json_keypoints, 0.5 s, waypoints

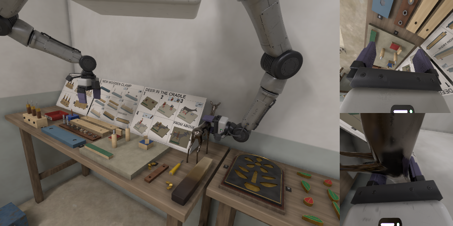R 333 -257 153, 46 89 0, -26 13 96, 52. L 330 334 235, 0 0 -100, 98 -21 0, 90. Base. Camera -512 -125 467, 95 6 -31, 8 -100 6
{"right": {"points": [277.3, -363.6, 153.2, 342.3, -262.1, 119.1, 323.3, -252.4, 187.9]}, "left": {"points": [330.0, 333.6, 355.3, 383.9, 322.2, 235.3, 276.1, 345.6, 235.3]}, "base": [0.0, 0.0, 0.000]}

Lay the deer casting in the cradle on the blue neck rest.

{"right": {"points": [257.7, -340.2, 217.5, 331.2, -246.8, 182.2, 318.9, -235.2, 241.9]}, "left": {"points": [329.7, 333.7, 355.2, 383.6, 322.4, 235.2, 275.8, 345.8, 235.3]}, "base": [-0.1, 0.0, 0.000]}
